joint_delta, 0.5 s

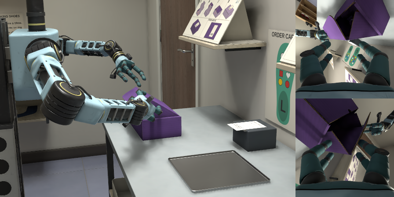R joints 18 75 -48 122 -11 22 21, 444 -112 940, 41 90 -14, -61 39 69, 60, tips 19 -38 131, 19 39 131, -19 38 131, -19 -38 131. L joints 43 79 -49 127 -62 39 72, 441 120 995, 27 -83 -49, 78 49 -40, 66, tips 18 42 131, 19 -41 131, -19 -41 131, -19 42 131. Torso joints 661. Base. Camera 120 -1535 1326, 22 95 -24, 97 -23 -3

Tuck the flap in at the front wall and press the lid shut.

R501501499501498498501499t500500500i500498500m500500500r500501500 L800190386465157920709496t500497500i500504500m500504500r500495500
